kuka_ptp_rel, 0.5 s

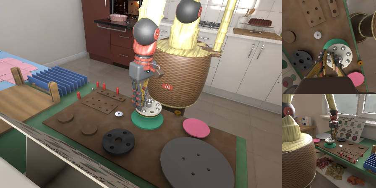R joints 4 14 39 103 0 24 107, 499 -34 101, 0 0 -100, -93 36 0, 15. Torso joints 251. Camera 998 178 483, -78 -33 -53, -43 90 7

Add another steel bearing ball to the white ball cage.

PTP_REL {A1 -0.04, A2 0.08, A3 0.00, A4 -0.04, A5 -0.09, A6 0.02, A7 0.10}
GRIP(21.1)
